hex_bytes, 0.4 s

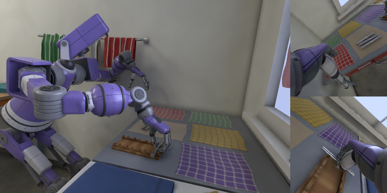R 77 350 686, 0 100 0, 96 0 -28, 4, tips 16 37 124, 21 56 125, 4 56 124, -13 55 122. L -33 204 1221, 0 100 0, -96 0 27, 96, tips 15 12 123, 21 -106 124, 4 -106 125, -13 -107 122. Base. Camera 1157, 1 21 98, 100 -6 0

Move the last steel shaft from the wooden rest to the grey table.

8127FC719800800800FFF800800800800800800800800800800800800800800800800800800000800800800800800800800800800800800800800800800
